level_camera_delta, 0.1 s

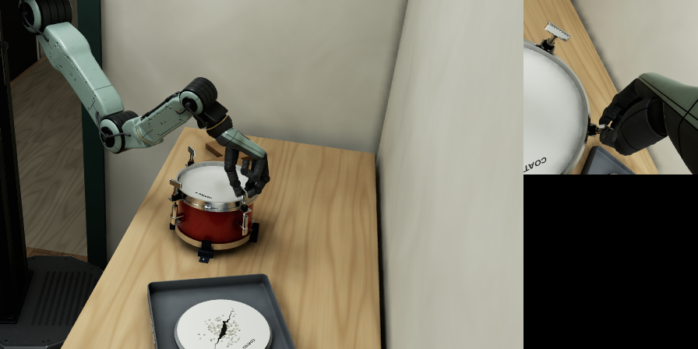R 35 847 1428, 4 96 -29, 98 3 21, 4, tips 20 45 148, 31 65 150, 8 70 148, -14 51 67. Base. Camera 1848, 5 49 87, 100 -9 0

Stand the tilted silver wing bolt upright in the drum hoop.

R497500503503500503496t502511497i497492498m500498499r500500500 B500500500
